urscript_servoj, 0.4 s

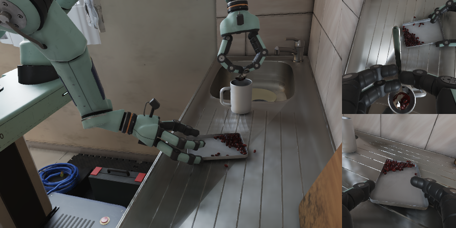R joints -6 68 9 122 160 86 -152, 679 23 26, 87 28 -41, 34 -93 10, 86, tips 0 -60 176, 15 32 176, -15 65 178. L joints -13 53 -34 66 14 72 -32, 792 214 163, 14 -36 -92, -97 -22 -6, 0, tips 0 11 159, 15 -11 161, -15 -8 160. Torso joints 540. Camera 865 -605 469, -32 82 -47, 94 31 -11
servoj([-0.1054, 1.1925, 0.1597, 2.1233, 2.7950, 1.5079, -2.6526]) # right
rq_move(111) # right
set_thumb([0.000, -0.060, 0.176]) # right
set_index([0.015, 0.032, 0.176]) # right
set_middle([-0.015, 0.065, 0.178]) # right
servoj([-0.2206, 0.9307, -0.6000, 1.1462, 0.2463, 1.2544, -0.5654]) # left
rq_move(255) # left
set_thumb([0.000, 0.011, 0.159]) # left
set_index([0.015, -0.011, 0.161]) # left
set_middle([-0.015, -0.008, 0.160]) # left
set_torso([0.540])

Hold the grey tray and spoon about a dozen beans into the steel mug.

servoj([-0.1051, 1.1920, 0.1599, 2.1243, 2.7943, 1.5088, -2.6519]) # right
rq_move(136) # right
set_thumb([0.000, -0.036, 0.175]) # right
set_middle([-0.015, 0.029, 0.175]) # right
servoj([-0.0283, 0.8602, -0.4351, 1.2276, 0.4487, 1.2347, -0.7403]) # left
set_thumb([0.000, 0.009, 0.156]) # left
set_index([0.015, -0.010, 0.161]) # left
set_middle([-0.015, -0.004, 0.158]) # left
